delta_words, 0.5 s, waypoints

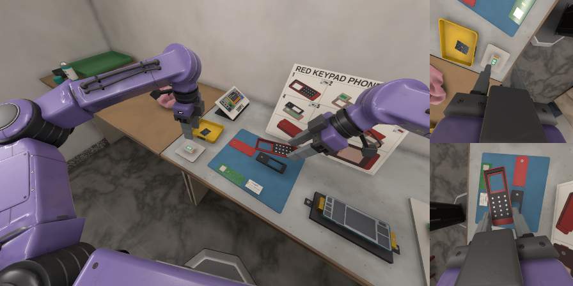R 233 346 284, -47 87 17, 35 0 94, 47. L -78 353 374, 0 100 0, -30 0 -96, 45. Base. Head 11 48. Camera 504, 0 75 67, 100 0 0

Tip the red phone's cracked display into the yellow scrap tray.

R right 0 close 10 L right 0 tipaway 0 B500500360 E499500
